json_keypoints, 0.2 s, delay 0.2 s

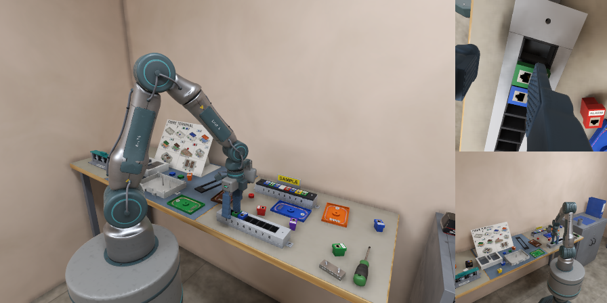R 312 -276 64, 1 -1 -100, 96 -28 2, 53. Base. Camera -510 -547 597, 89 33 -32, 35 -94 0
{"arm": {"points": [310.6, -274.0, 183.7, 277.5, -265.3, 63.1, 347.0, -285.7, 64.4]}, "base": [0.0, 0.0, 0.000]}

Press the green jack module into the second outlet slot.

{"arm": {"points": [308.9, -273.8, 183.3, 274.3, -264.0, 63.3, 343.9, -284.5, 63.4]}, "base": [-0.1, 0.0, 0.000]}
